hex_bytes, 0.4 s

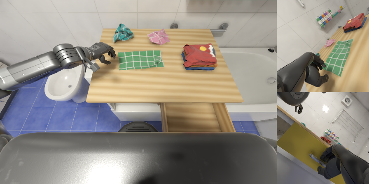R 320 619 -71, -2 70 71, -3 -71 70, 24, tips 15 28 124, 21 66 125, 4 67 125, -12 67 122, -27 69 109. L -151 429 404, 20 94 28, -53 34 -77, 24, tips 15 -27 125, 21 -66 126, 4 -66 125, -12 -67 121, -28 -69 109. Base. Head 0 62. Camera 1352, 0 90 43, 100 0 0

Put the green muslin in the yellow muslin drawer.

7E57F378781C8257D3C08800800800800800800800800800800800800800800800800800800800800800BF5800800800800800800800800800800800800800800800800800800800800
